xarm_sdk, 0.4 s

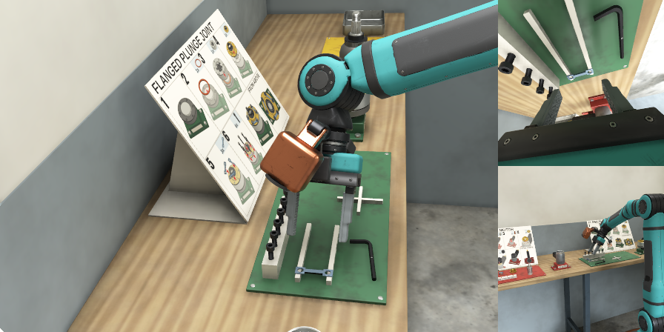R 670 -27 876, 11 53 -84, -98 20 0, 69. Camera 654 687 1427, 13 -85 -51, -99 -11 -8
arm.set_servo_cartesian([670.3, -27.4, 875.9, 180.0, 32.4, -101.7])
arm.set_gripper_position(534)

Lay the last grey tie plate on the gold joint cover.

arm.set_servo_cartesian([675.8, 1.5, 862.4, 180.3, 32.7, -96.2])
